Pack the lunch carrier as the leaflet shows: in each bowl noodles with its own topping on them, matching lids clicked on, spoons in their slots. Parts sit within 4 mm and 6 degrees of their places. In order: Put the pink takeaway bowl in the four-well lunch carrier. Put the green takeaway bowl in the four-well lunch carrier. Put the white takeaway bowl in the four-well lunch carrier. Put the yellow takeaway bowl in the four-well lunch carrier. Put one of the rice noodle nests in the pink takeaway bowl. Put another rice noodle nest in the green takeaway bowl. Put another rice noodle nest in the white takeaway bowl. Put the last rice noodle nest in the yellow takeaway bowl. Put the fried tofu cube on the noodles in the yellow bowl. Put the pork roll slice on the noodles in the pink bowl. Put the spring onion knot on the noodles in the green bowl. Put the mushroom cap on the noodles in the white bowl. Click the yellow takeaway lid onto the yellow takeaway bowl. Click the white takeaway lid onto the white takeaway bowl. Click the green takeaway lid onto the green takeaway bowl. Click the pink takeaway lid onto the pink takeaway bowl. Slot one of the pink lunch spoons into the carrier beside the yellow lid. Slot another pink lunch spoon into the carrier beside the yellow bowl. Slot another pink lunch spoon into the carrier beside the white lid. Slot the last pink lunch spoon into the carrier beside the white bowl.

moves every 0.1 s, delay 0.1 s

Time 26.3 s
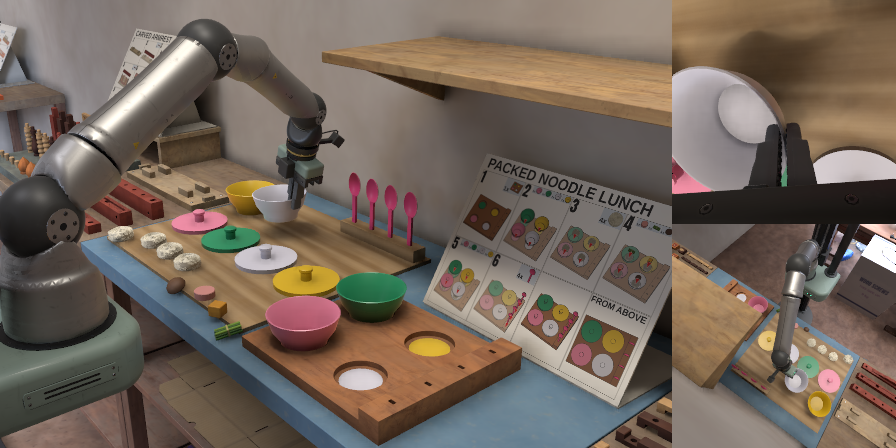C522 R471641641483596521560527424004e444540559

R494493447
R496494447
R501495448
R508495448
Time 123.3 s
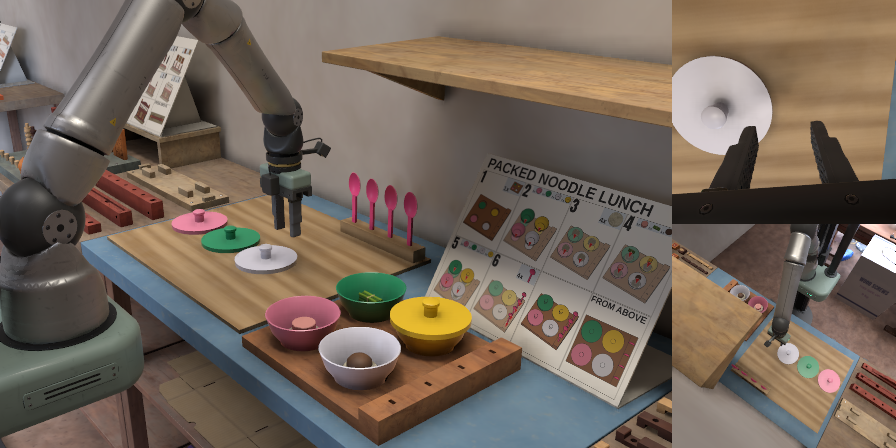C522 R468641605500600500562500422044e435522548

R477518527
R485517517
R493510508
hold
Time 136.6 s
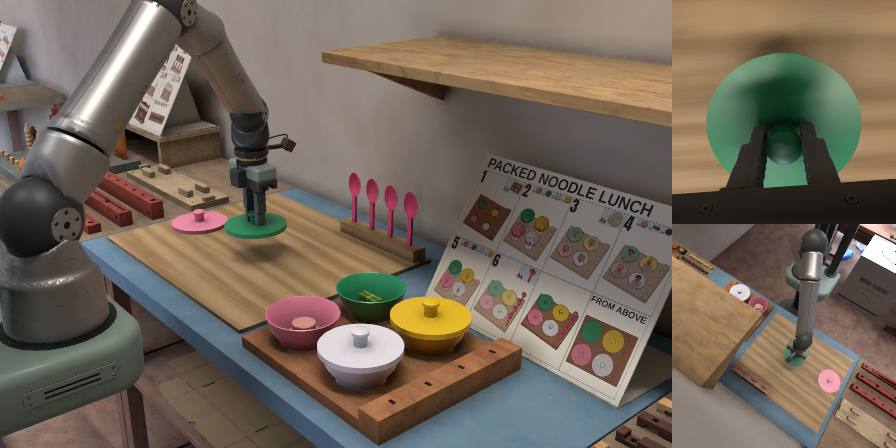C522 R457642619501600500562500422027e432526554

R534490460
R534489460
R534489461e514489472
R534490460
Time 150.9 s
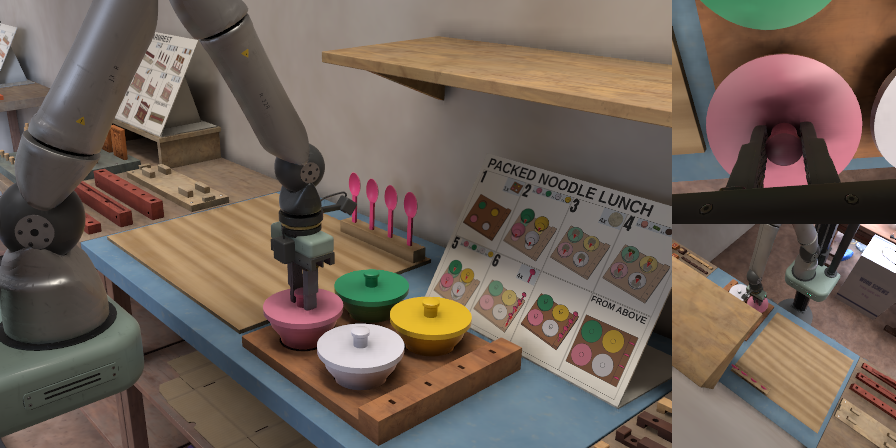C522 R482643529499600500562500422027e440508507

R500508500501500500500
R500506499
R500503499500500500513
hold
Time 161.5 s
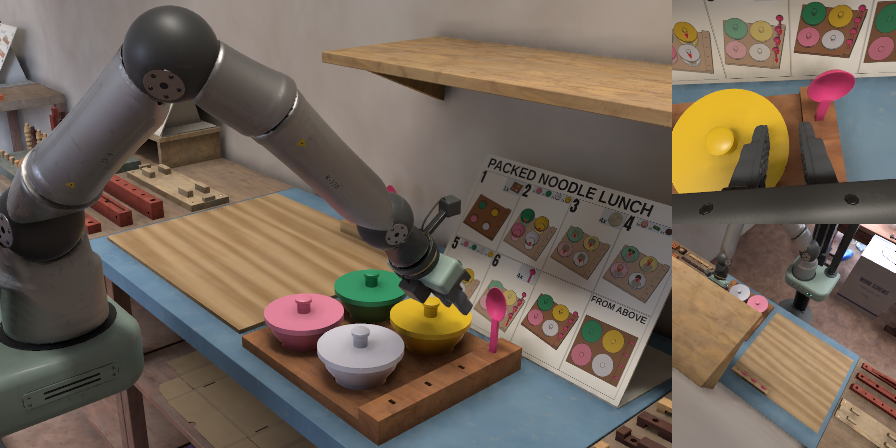C522 R539634519551576540562500422024e454526461

R484499553
R486500553
R488501554
R489502554
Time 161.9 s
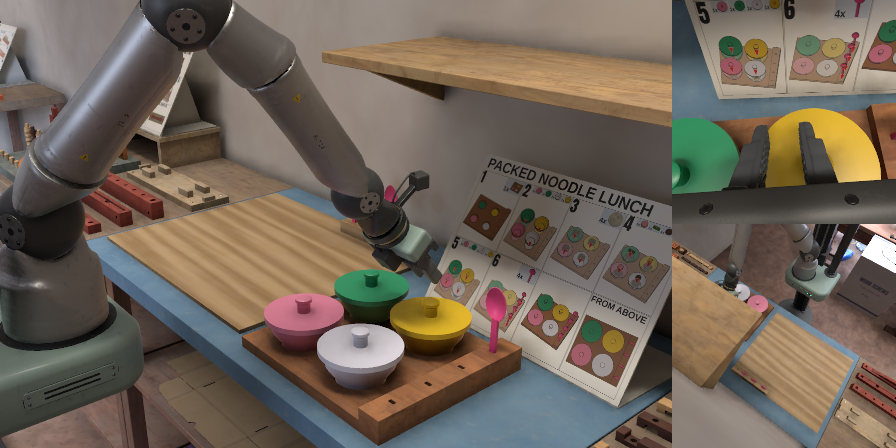C522 R533633539551576541562500422024e456519485

R490502554499500501500
R489502554
R489502554
R489502554
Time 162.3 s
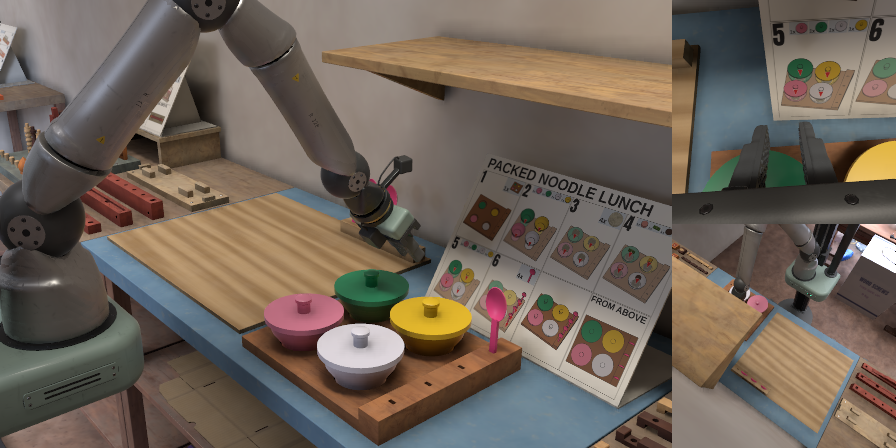C522 R528634563550577540563500422024e454518509

R490502555
R489502554
R489502554
R490503554
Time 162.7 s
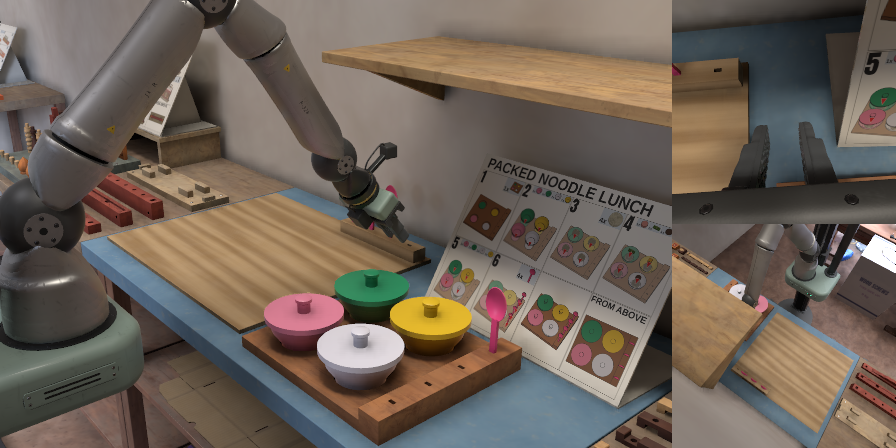C522 R524635587550577540562500422024e449521530

R490504555
R491505554
R494507552
R496510549500501500500
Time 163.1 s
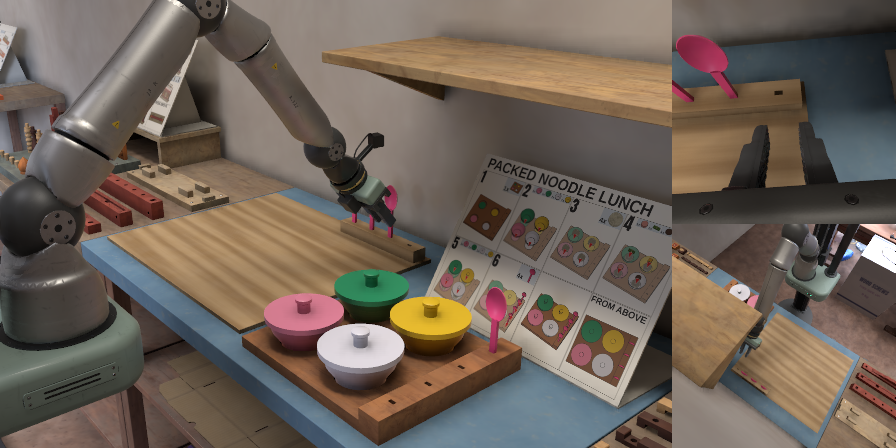C522 R520637614550577540563500422024e442529550

R499511538
R502510525
R503506511
hold
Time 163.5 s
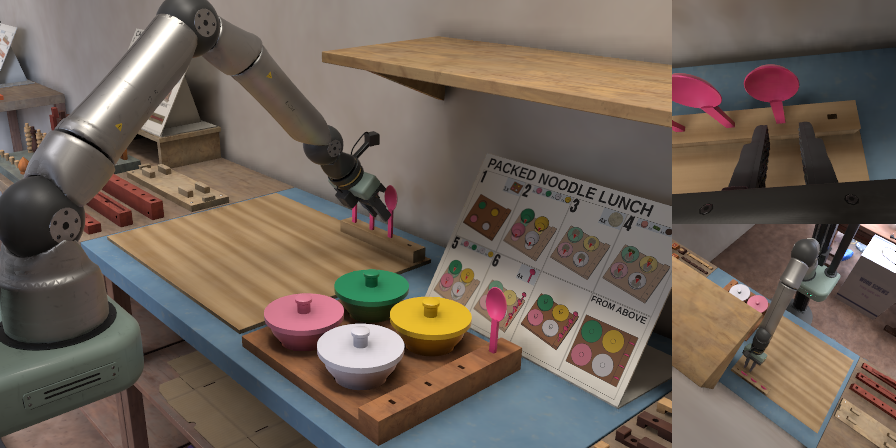C522 R520641626550577540562500421024e439536560

hold
hold
hold
R500500500
R504505503
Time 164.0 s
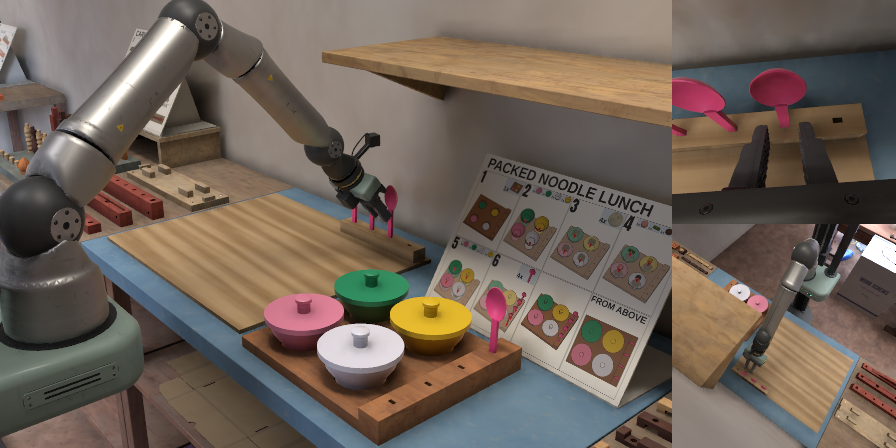C522 R520641627551577540562500421024e439536560

R509513508500499500500
R512518510
R512517509
R508512507
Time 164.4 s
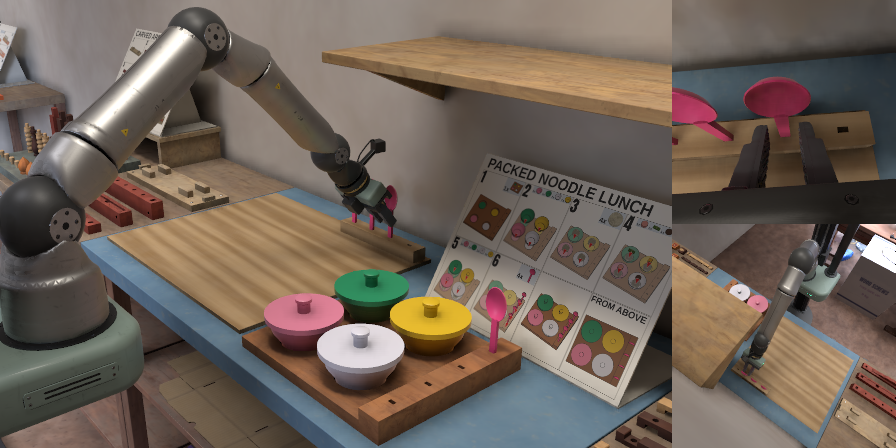C522 R524647630550577540563500422024e443544562

R504506503
hold
hold
R500500500500500500476
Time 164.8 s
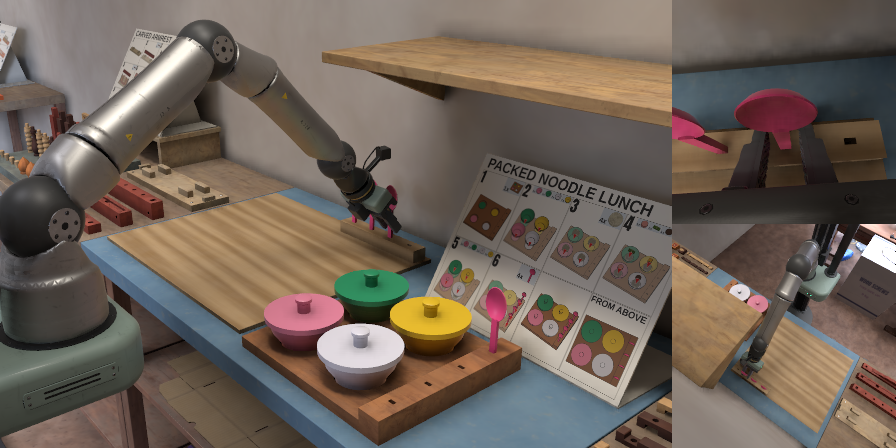C522 R526650631550577540563500422024e444546563

hold
hold
hold
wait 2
R500487500
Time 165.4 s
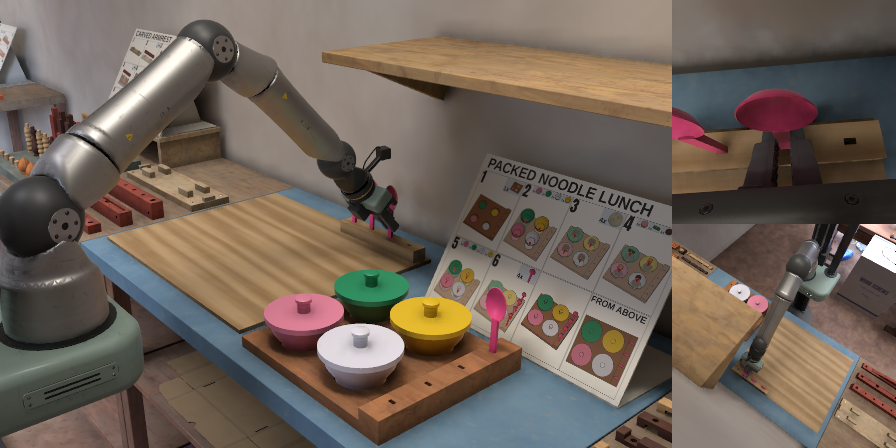C522 R526650631550577540563500422009e444546563

R500474499
R499470491
R498476481
R500480466
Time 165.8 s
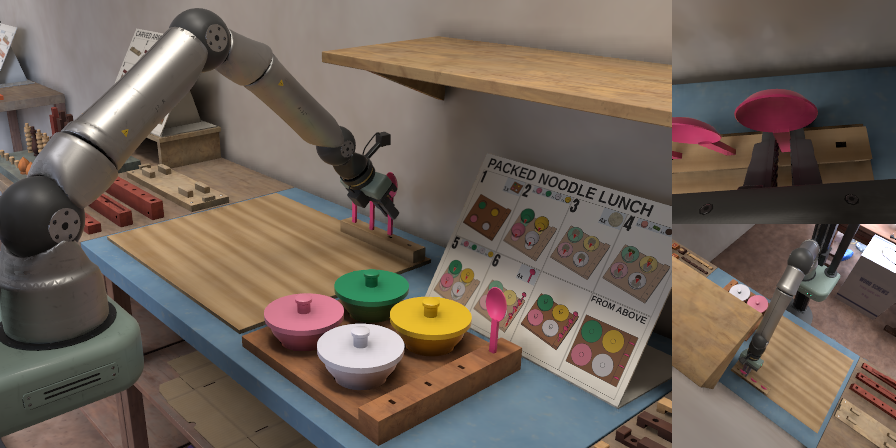C522 R525640628550577540563500422009e442537558

R503485454
R506489448
R507492448
R509493447500500500500
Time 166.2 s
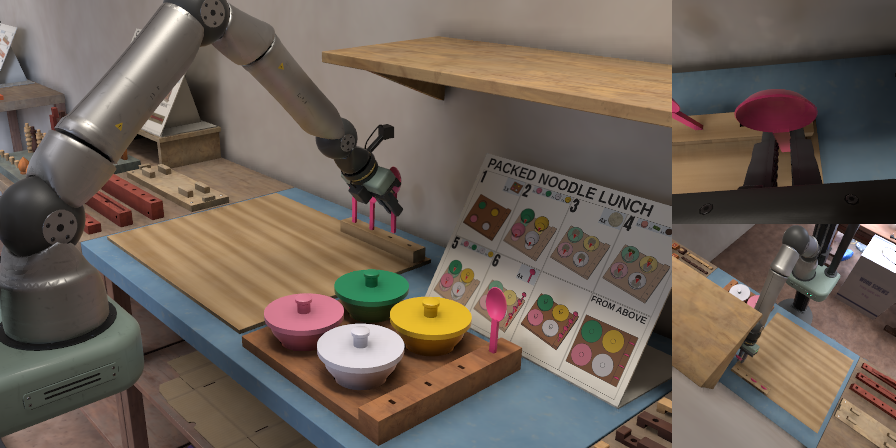C522 R527633608550576540562500422009e447526541

R510492447
R510492448
R510493448
R510494447501500500500
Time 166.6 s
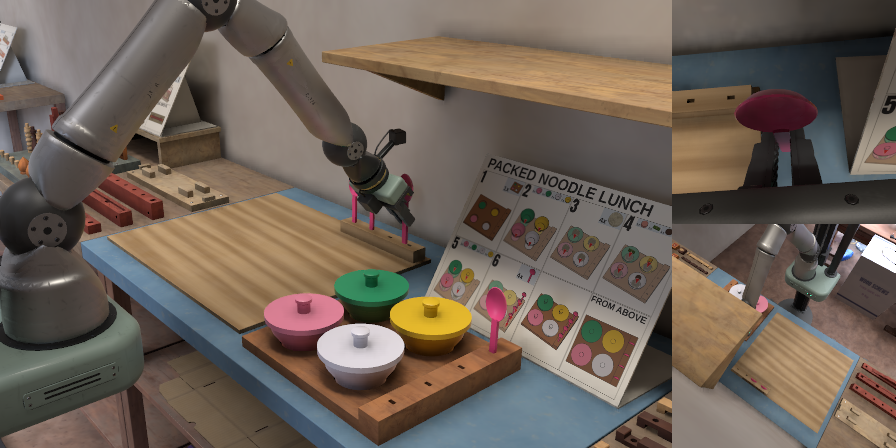C522 R531630585551576540562500422009e452520520

R510493447
R511493447
R511493448
R510493447
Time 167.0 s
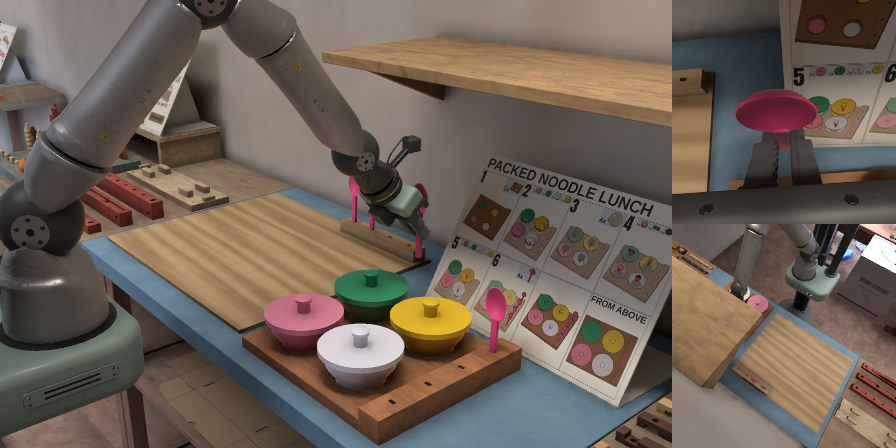C522 R535627561551576541562500422009e455518497

R510494447
R510495447
R510496446
R508499446500500499500
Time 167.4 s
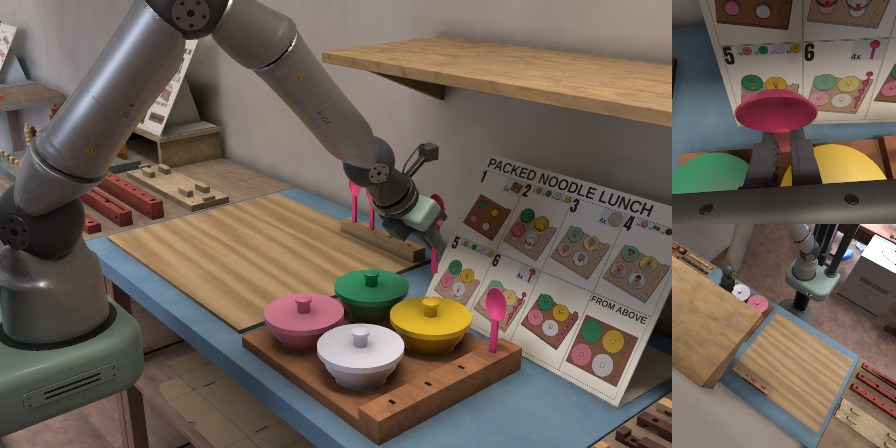C522 R540624534551576540562500422009e453519474

R507503446
R505510448
R504516449501500500500
R503525455
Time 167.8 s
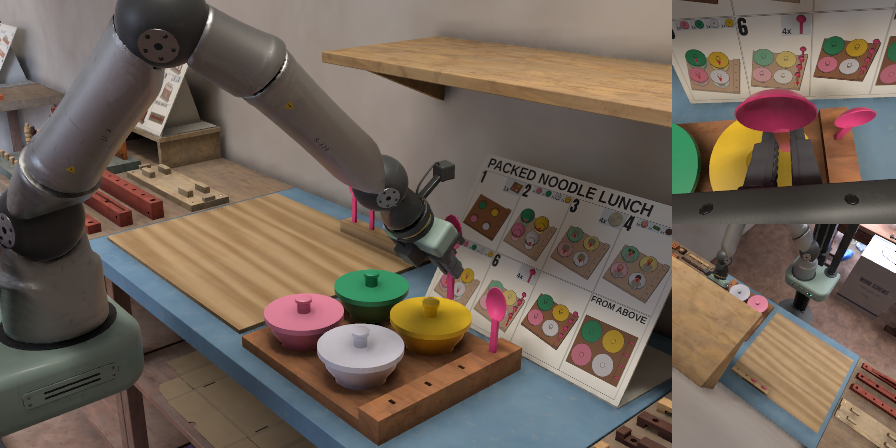C522 R542627514551576541562500422009e451527454

R504530462
R504528473
R502521483
R501512492
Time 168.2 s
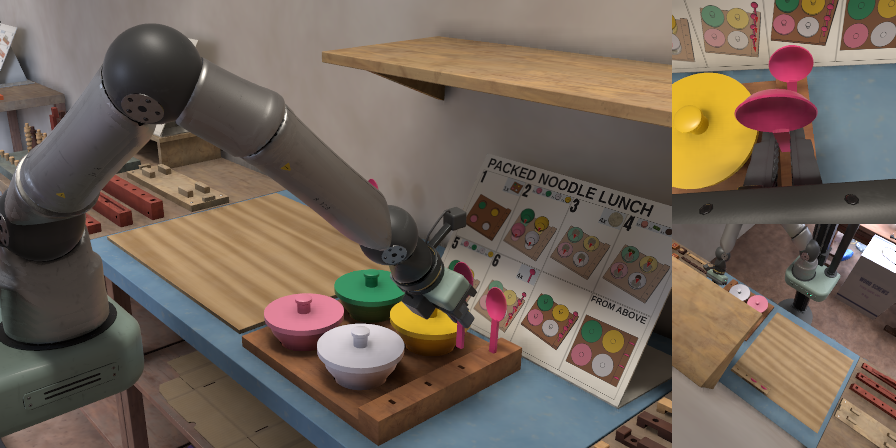C522 R544640499551575541563500422009e452537442

hold
hold
hold
hold
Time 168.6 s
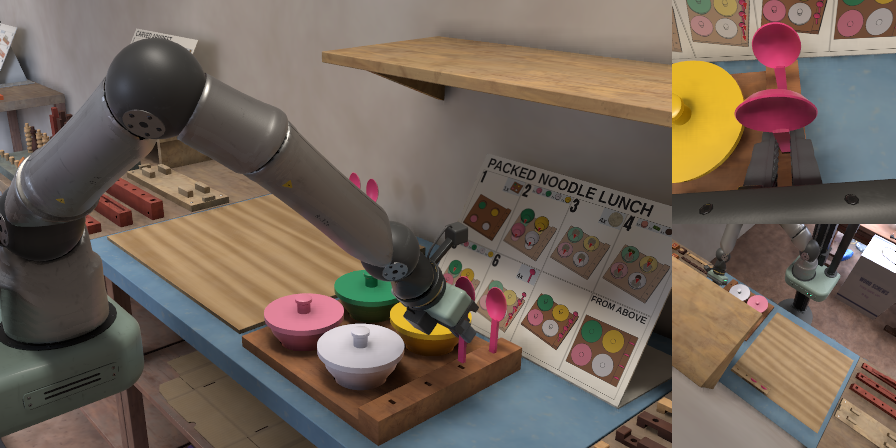C522 R544641498551575541562500422009e452538442

hold
R499502500
R499504500
R500506500
R500507500
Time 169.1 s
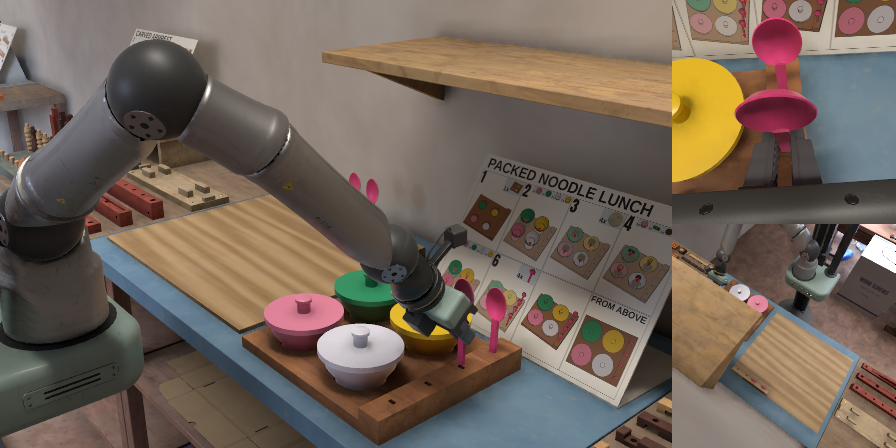C522 R543642498551575541562500422009e453538442

R500510500
R500512499
R500514500
R500514500
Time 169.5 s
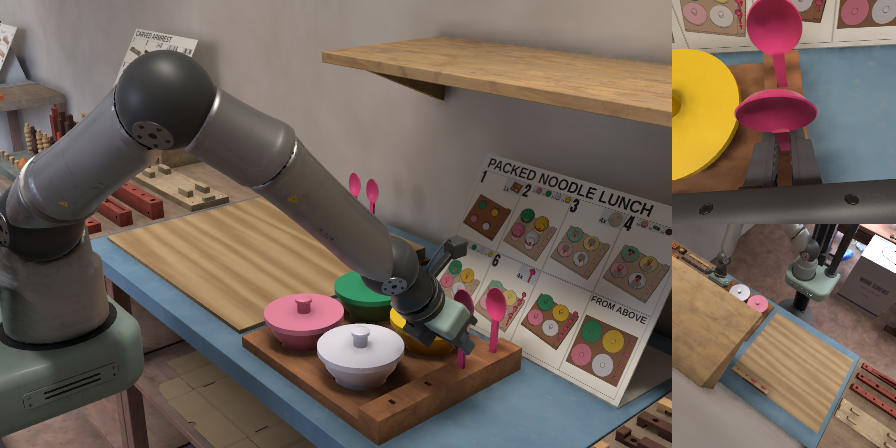C522 R544648498551575541562500422009e455542442

R500510500
R500506500
hold
hold
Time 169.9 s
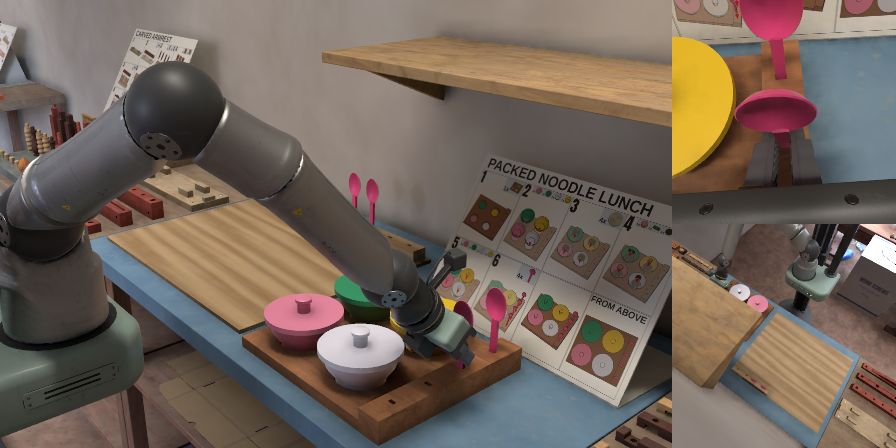C522 R544651498551575541562500422009e457543442

hold
R500500500500500500515
hold
hold
hold
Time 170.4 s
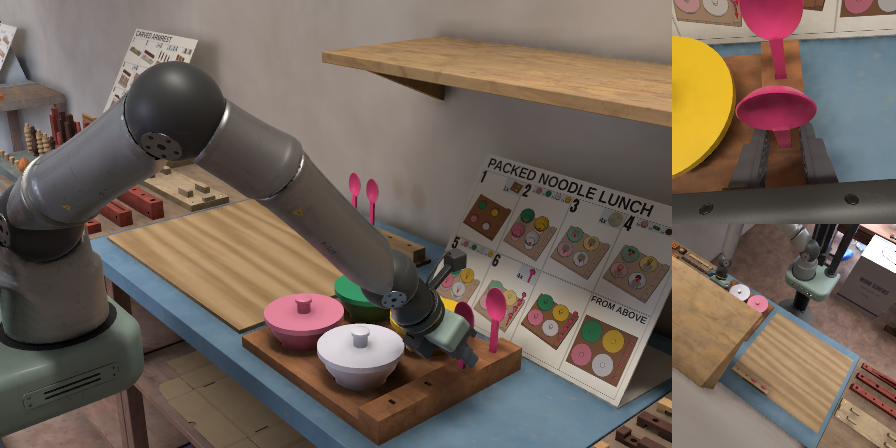C522 R544651498551575541562500422024e457543442

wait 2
R494492495
R487484492
R479478494
R472476502
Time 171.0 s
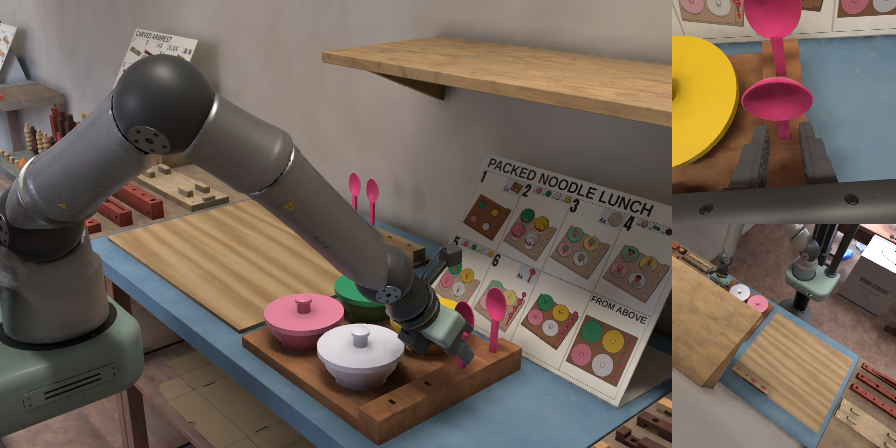C522 R540646496551575541562500422024e450538440

R467479516
R468485532
R476490545
R483492550
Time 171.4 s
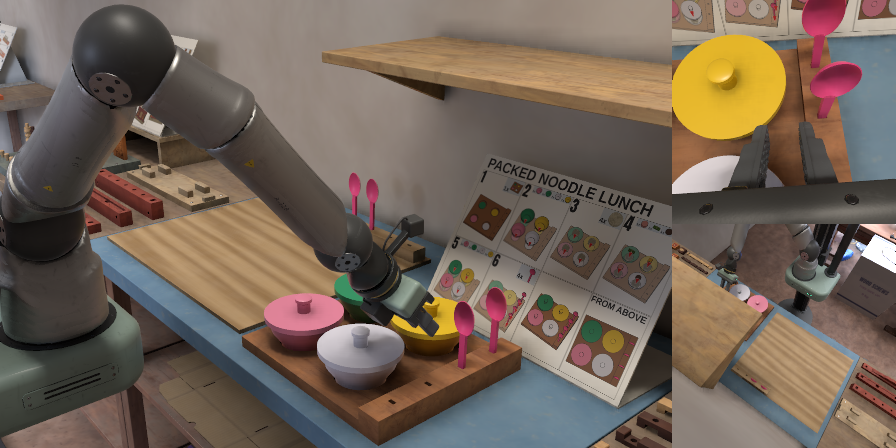C522 R526638506552575541562500422024e446525450

R488494552
R490494553
R491495553
R493495553
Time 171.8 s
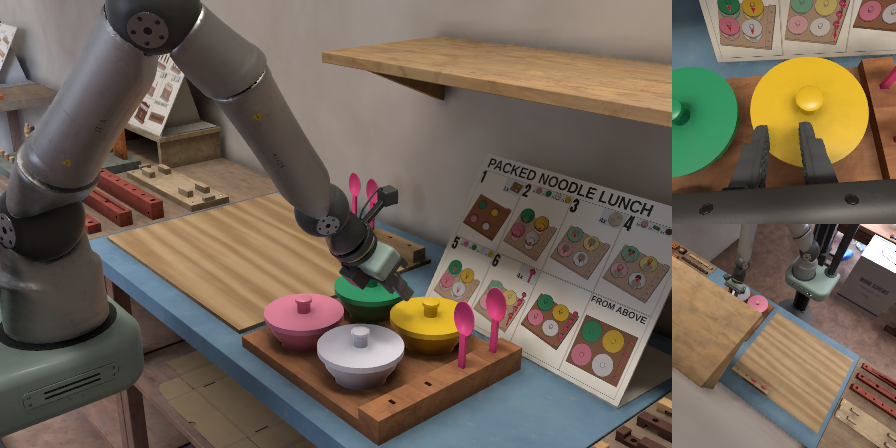C522 R521635529551575541562500422024e450517472

R493496553499500501500
R493497553
R494499553
R494501554
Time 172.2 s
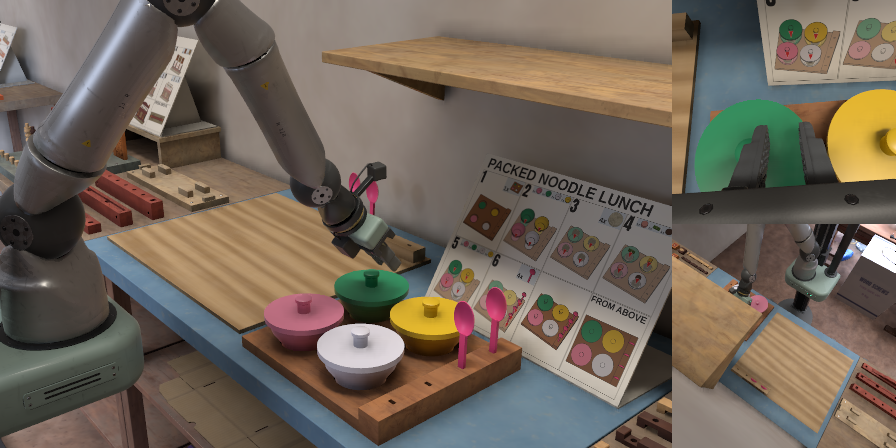C522 R518633552551576541562500422024e451515495

R493501554
R492502554
R493502553
R493502554
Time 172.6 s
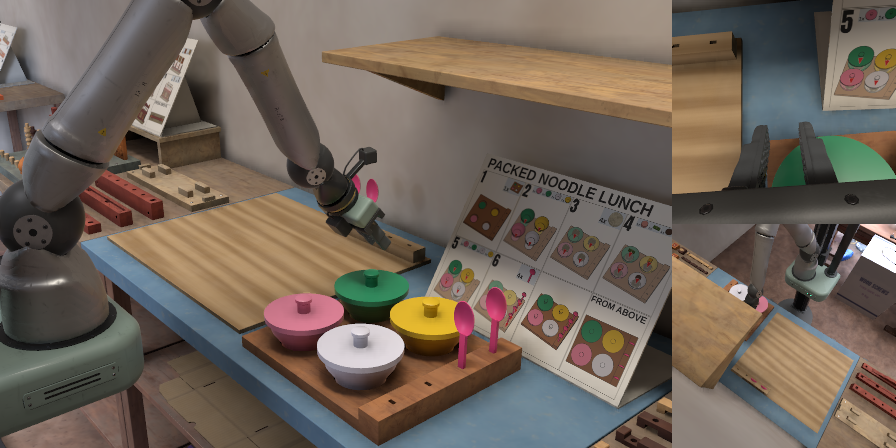C522 R515634579551576541562500422024e449516517

R493502554
R493503554
R493503553499500501500
R493503553
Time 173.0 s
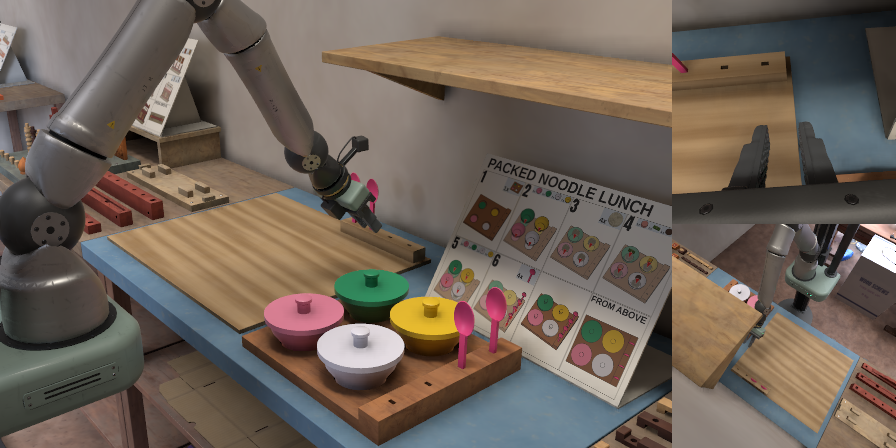C522 R513635600551576540562500422024e442521539

R493504554
R494506553
R496508552
R499509548
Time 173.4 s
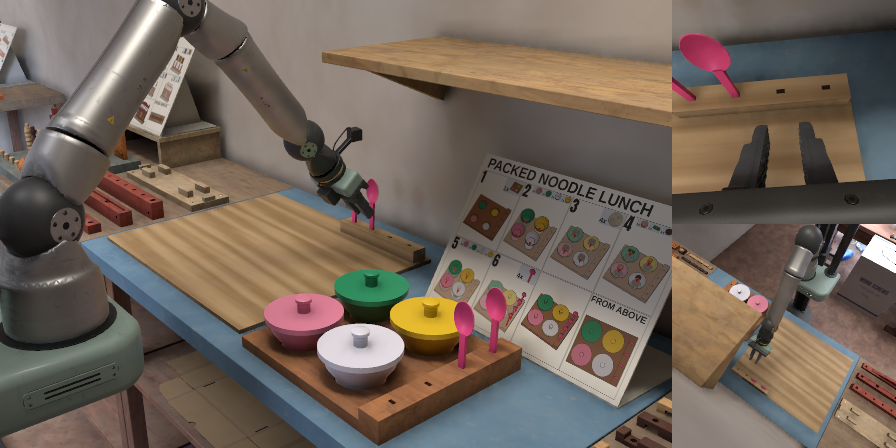C522 R510637624550577540562500422024e430531560

R501511537
R502510524
R503506511
hold
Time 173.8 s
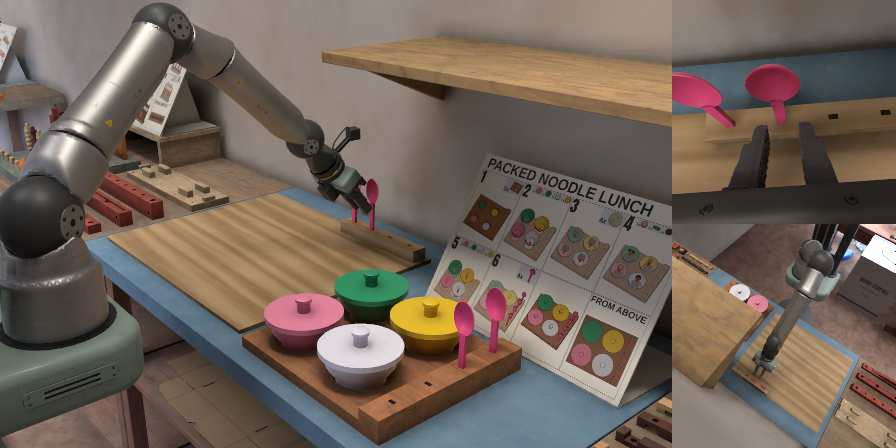C522 R511642638550577540562500422024e426541570

R500500500
hold
R501502501
R506509504
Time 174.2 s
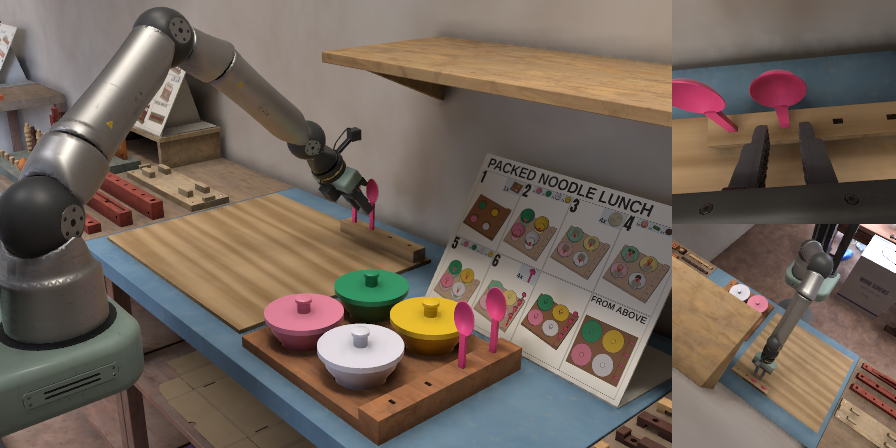C522 R511642639550577540562500422024e426541570

R510517509
R512519510
R511515508
R506508505
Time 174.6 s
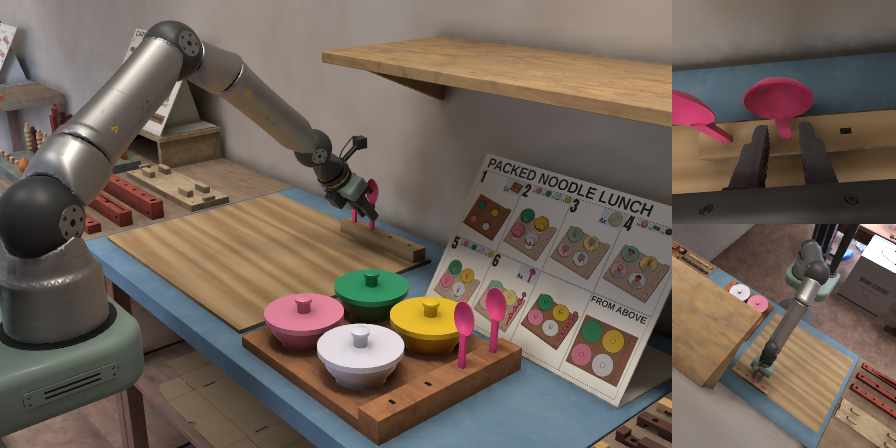C522 R515648642550577540562500422024e430550574

hold
R500500500
R500500500500500500476
R500500500
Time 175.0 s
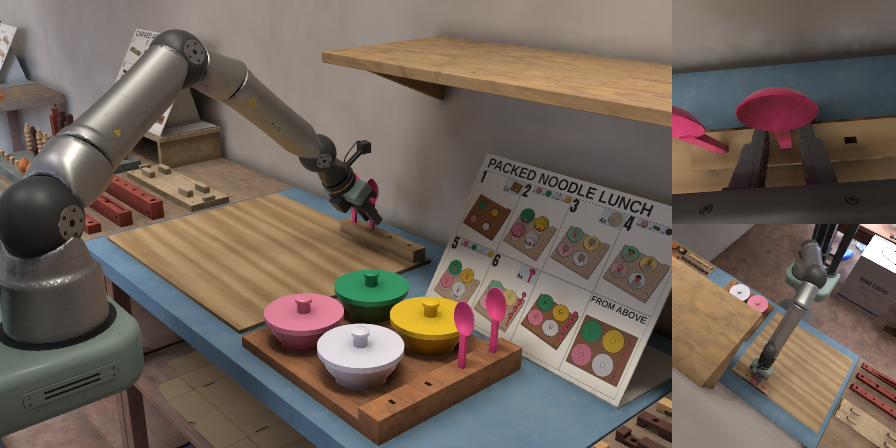C522 R516650643550577540562500422014e430551574

hold
hold
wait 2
R500487500
R500474499
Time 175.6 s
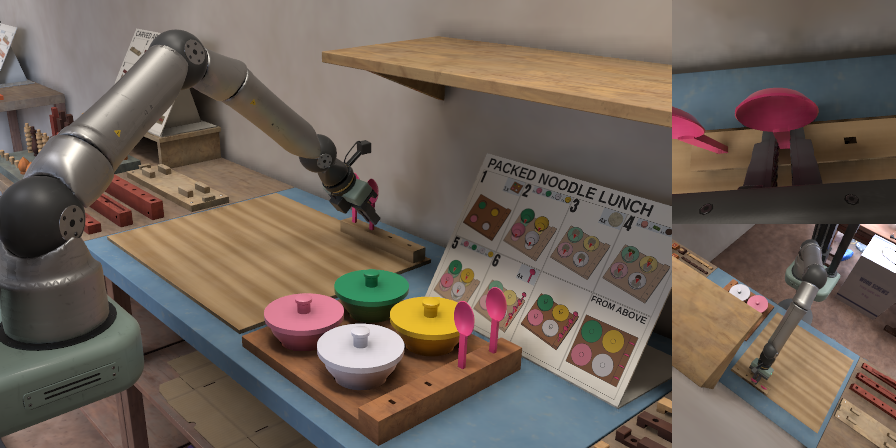C522 R516649643550577540562500422009e430549574

R500469492
R500473483e493476488
R501479468
R502486456
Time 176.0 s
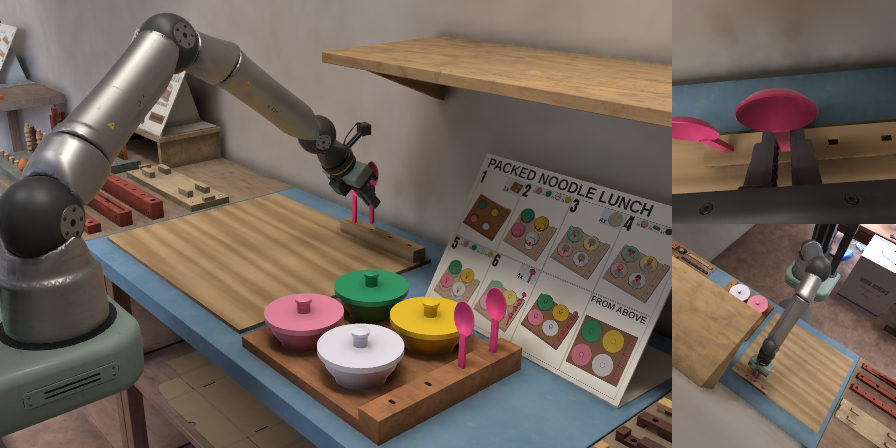C522 R516636635550577540562500422009e428538567

R503492449
R503494448
R504495448
R505496448
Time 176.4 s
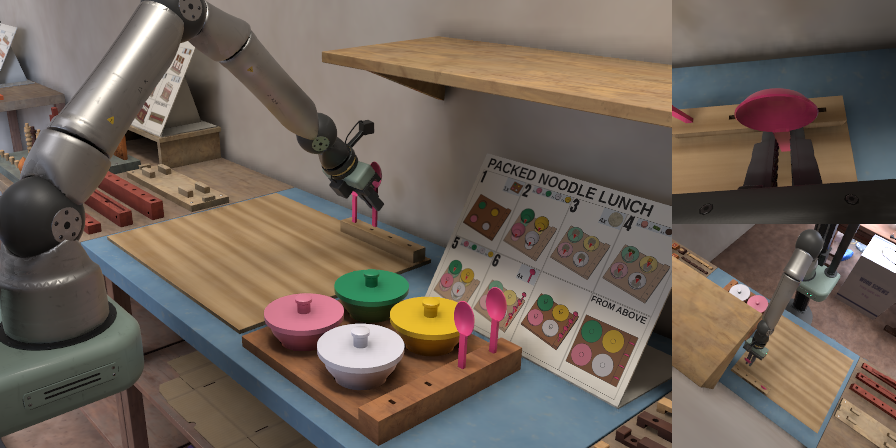C522 R517633615551576540562500422009e439524547

R505496448
R505496448
R505497448
R505497448
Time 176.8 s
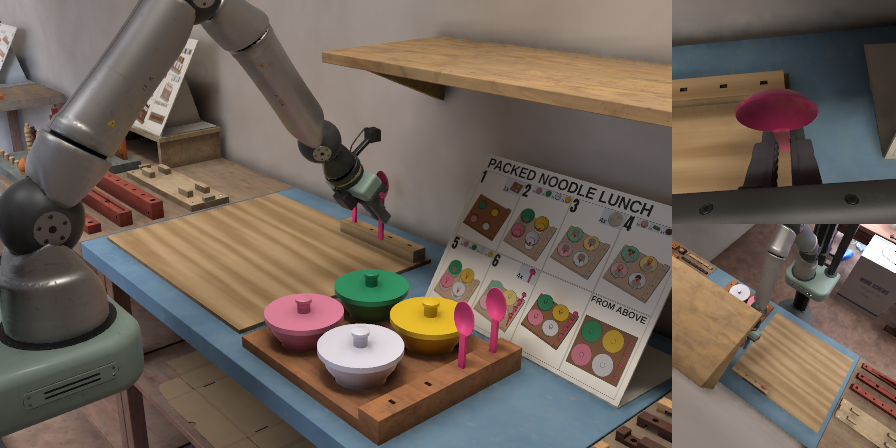C522 R519631592550577540562500422009e447518525

R505497448
R505497448
R506498448501500500500
R506499447
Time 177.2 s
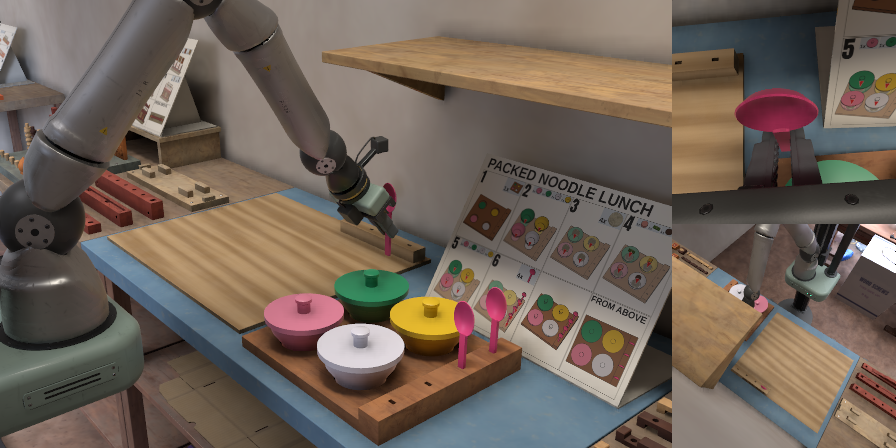C522 R521630569550577540562500422009e451515503

R506500447
R506500448
R506500447500500500500
R505500447
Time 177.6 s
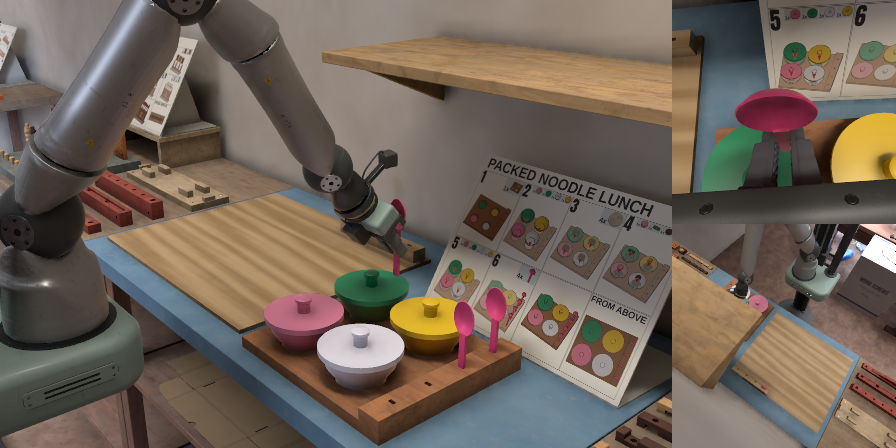C522 R524630542550576540562500422009e450515481

R505500447
R506500448
R506501448
R506502448
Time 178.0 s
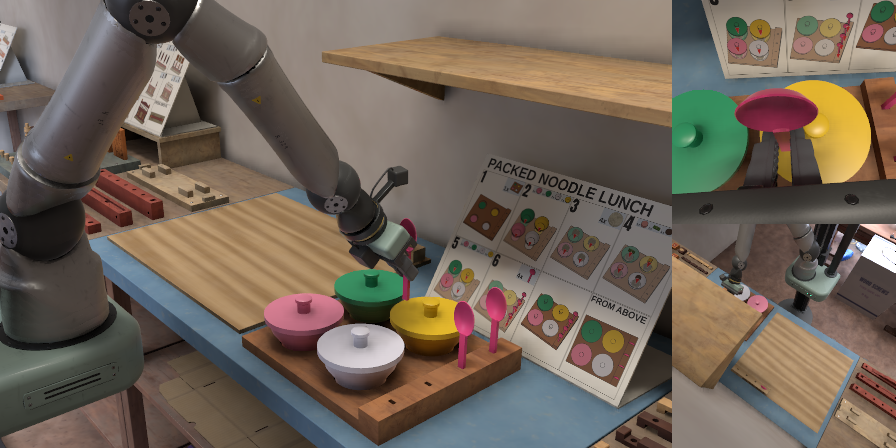C522 R526630522550576540562500422009e445519460

R506504447
R506508448
R506515452
R505520458
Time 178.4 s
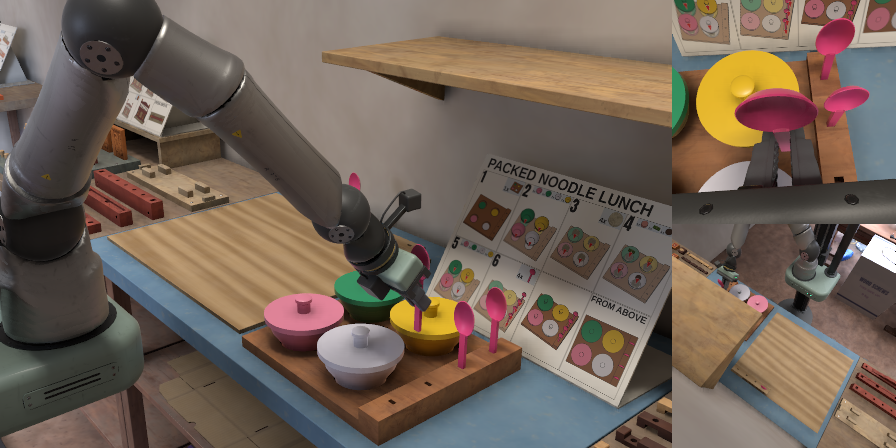C522 R529632499550576540562500422009e440527442

R504520469500500499500
R502518482
R501511492
hold
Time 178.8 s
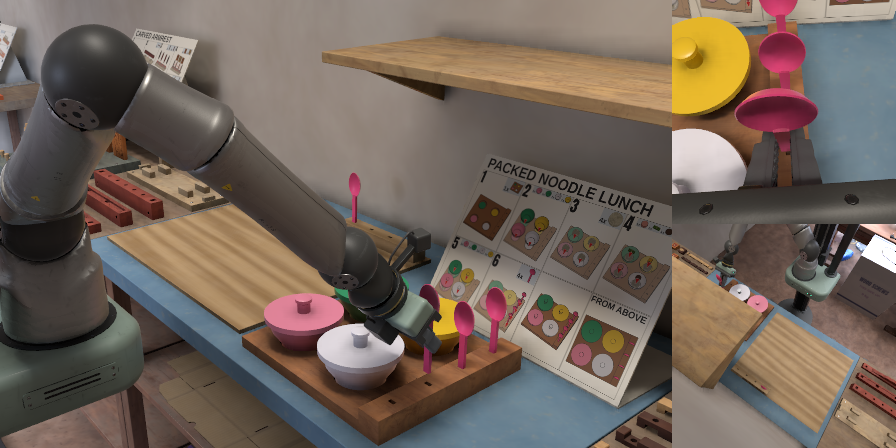C522 R530641487551576541563500422009e440535434

hold
hold
hold
hold
R500502500
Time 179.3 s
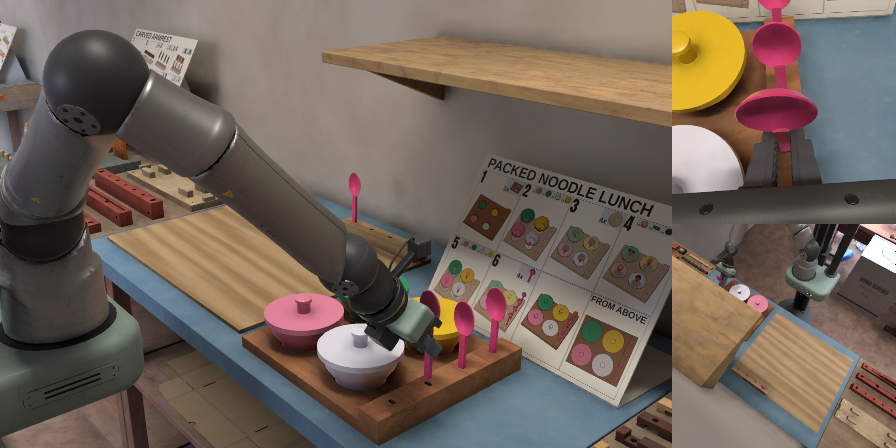C522 R530641487551576540562500422009e440535434

R500504500
R500506500
R500507500
R500510500
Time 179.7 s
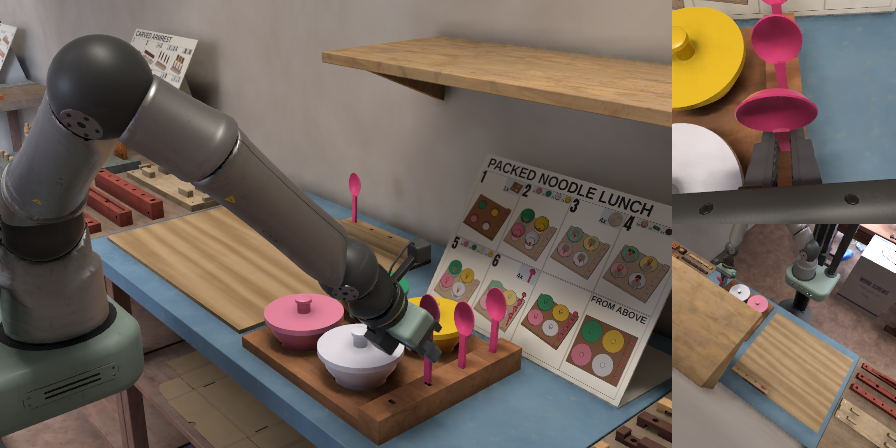C522 R530643487551576541563500422009e442536434

R500512500
R500514500
R500514500
R500510500
